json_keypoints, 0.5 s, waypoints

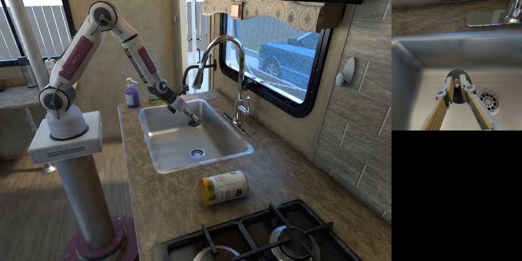R 618 -35 160, 65 13 -75, 21 -98 2, 15. Camera 272 -1088 713, 28 82 -49, 94 -33 -2
{"arm": {"points": [540.5, -50.7, 250.0, 614.7, -18.2, 159.7, 622.2, -52.5, 160.4]}}

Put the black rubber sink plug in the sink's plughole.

{"arm": {"points": [521.3, -133.5, 170.8, 592.0, -98.3, 79.0, 600.5, -129.9, 79.3]}}
